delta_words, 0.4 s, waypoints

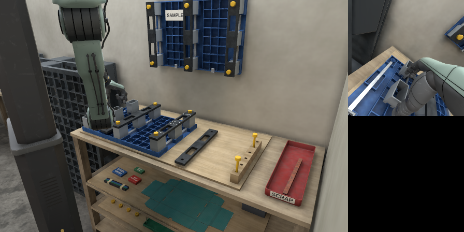R -354 501 1348, 0 100 0, 54 0 84, 105, tips 20 -6 149, 31 118 150, 8 118 150, -13 48 80. Base. Camera 1447, -1 40 92, 100 3 0

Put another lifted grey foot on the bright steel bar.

R down 7 tipaway 0 close 4t500504500i500498500m500497500r500500499 B500500500
